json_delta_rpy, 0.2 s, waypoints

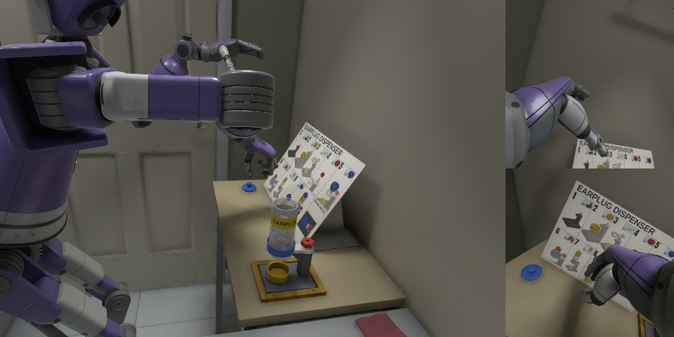R 526 -61 141, 2 15 -99, 98 -17 0, 31, tips 15 24 124, 24 70 125, 6 69 125, -10 40 66. L 563 139 452, 37 -83 -42, -85 -11 -52, 96, tips 15 12 123, 21 -106 124, 4 -106 125, -13 -107 122. Base. Camera 102 -815 532, 43 81 -40, 89 -45 6

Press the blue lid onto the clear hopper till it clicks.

{"right": {"position": {"x": 16.3, "y": 50.2, "z": -19.2}, "rotation": {"roll": -3.3, "pitch": 0.2, "yaw": 5.6}, "thumb": {"thumb_x": -0.1, "thumb_y": -0.2, "thumb_z": 0.0}, "index": {"index_x": 0.0, "index_y": 0.2, "index_z": 0.0}, "middle": {"middle_x": 0.0, "middle_y": 0.2, "middle_z": 0.4}, "ring": {"ring_x": -0.1, "ring_y": 0.7, "ring_z": -0.7}}, "left": {"position": {"x": 0.0, "y": 0.1, "z": -0.6}, "rotation": {"roll": -0.1, "pitch": -0.1, "yaw": -0.1}}, "base": {"forward": 0.0, "left": -0.1, "turn_left": 0.0}}
